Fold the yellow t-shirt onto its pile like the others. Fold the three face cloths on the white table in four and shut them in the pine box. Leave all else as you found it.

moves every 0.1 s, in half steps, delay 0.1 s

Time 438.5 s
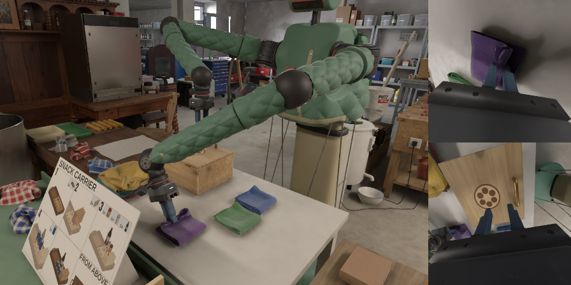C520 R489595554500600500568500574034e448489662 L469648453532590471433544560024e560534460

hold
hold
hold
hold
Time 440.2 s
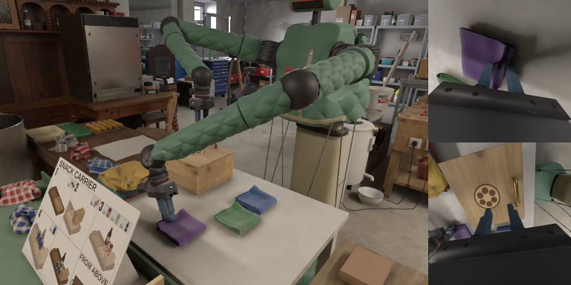C520 R489595554500600500568500574034e448489662 L464648457524595478429532563030e564533457

L478494522502500502500
L480484522
L486472516504500504500e482502518
L492458510506500508500
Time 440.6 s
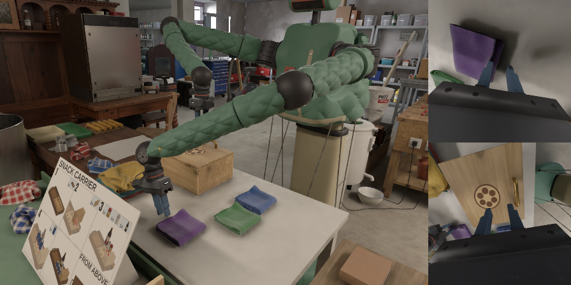C520 R489595554500600500568500574034e448489662 L460646462523595480429530564030e561534460

L502450504510500512500
L530452483516500516500
L555456463520502522500e585486428
L569462451520502524500
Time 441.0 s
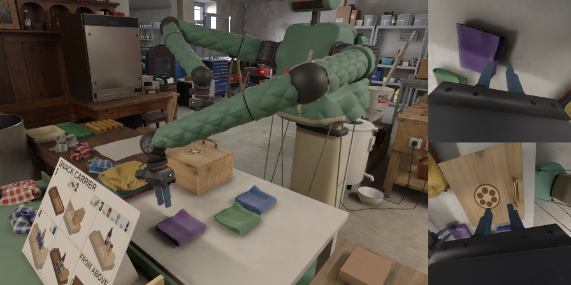C520 R489595554500600500568500574034e448489662 L463636460513599489427517566030e568528452

L567466453522502524500
L567484451524500524500
L569500449525500526500e609536446
L569508447525500526500e605542456
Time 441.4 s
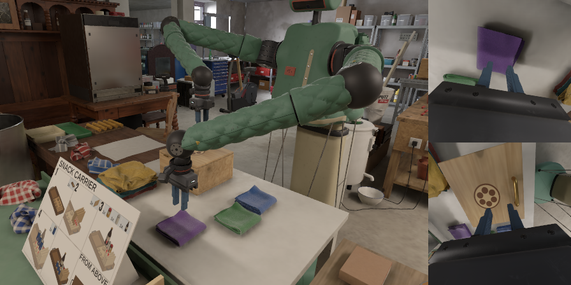C520 R490595554500600500568500574034e448489663 L477632450494600505427492568030e594526435

L565508449524500524500e603546464
L541504467514500516500e558536483
L516502492506500506500e514524498
hold
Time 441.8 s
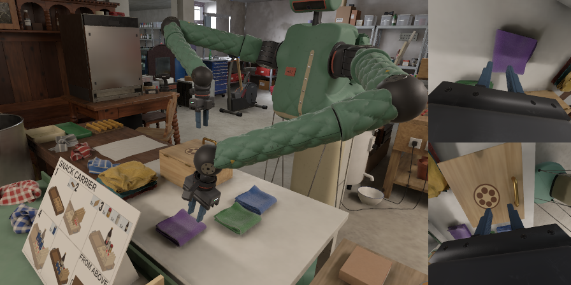C520 R490594554500600500568500574034e448490663 L488633441480596519429473565030e617533426

L500500504
hold
R502498502
L502498502
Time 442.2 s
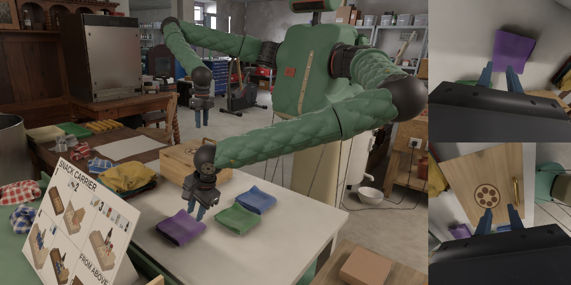C520 R489595554500600500568500574034e448490663 L487633441480596519429473565030e617533426

L500498504
hold
hold
hold
R520518522494502506500
